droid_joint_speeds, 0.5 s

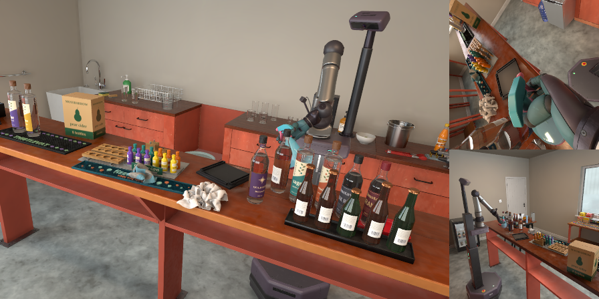R joints -20 -3 -15 142 108 -46 52, 382 -136 218, 84 -37 -40, -54 -59 -60, 41, tips 14 20 123, 22 77 125, 4 75 125, -13 72 122, -28 75 109. Torso joints 858. Base. Camera 1816 96 674, -88 -32 -35, -37 93 9

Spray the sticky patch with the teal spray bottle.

[0.64, 0.27, -0.68, -0.30, -0.12, 1.23, -0.50, 0.74, 0.002, -0.002, 0.000, 0.000, 0.000, 0.000, 0.000, 0.000, 0.000, 0.000, 0.000, 0.000, 0.000, 0.000, 0.000, 0.000, 0.000, 0.000, 0.000]
